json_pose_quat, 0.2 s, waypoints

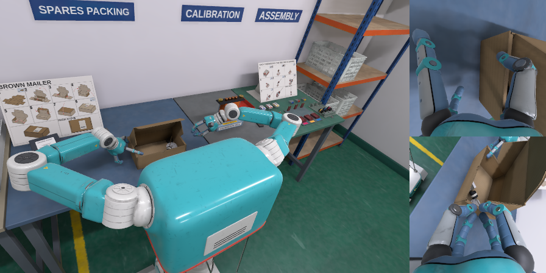R 416 -176 941, 29 74 -61, 96 -25 15, 11, tips 0 -12 123, 12 0 123, 0 12 123, -12 0 123. L 523 152 837, 34 -44 -83, 66 -52 54, 86, tips 0 50 123, 92 0 112, 0 -50 123, -97 0 108. Base. Camera -345 338 1663, 62 -47 -63, -51 -85 14
{"right": {"position": [0.416, -0.176, 0.941], "rotation": [0.212, -0.688, -0.577, -0.386], "gripper": 0.011, "thumb": [0.000, -0.012, 0.123], "index": [0.012, 0.000, 0.123], "middle": [0.000, 0.012, 0.123], "ring": [-0.012, 0.000, 0.123]}, "left": {"position": [0.523, 0.152, 0.837], "rotation": [0.284, 0.868, 0.402, 0.064], "gripper": 0.086, "thumb": [0.000, 0.050, 0.123], "index": [0.092, 0.000, 0.112], "middle": [0.000, -0.050, 0.123], "ring": [-0.097, 0.000, 0.108]}, "base": [0.000, 0.000, 0.000]}

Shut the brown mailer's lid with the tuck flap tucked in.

{"right": {"position": [0.401, -0.169, 0.948], "rotation": [0.169, -0.589, -0.664, -0.430], "index": [0.013, 0.000, 0.123], "middle": [0.000, 0.013, 0.123]}, "left": {"position": [0.523, 0.153, 0.835], "rotation": [0.282, 0.870, 0.399, 0.069], "gripper": 0.087, "index": [0.096, 0.000, 0.109], "ring": [-0.095, 0.000, 0.109]}}
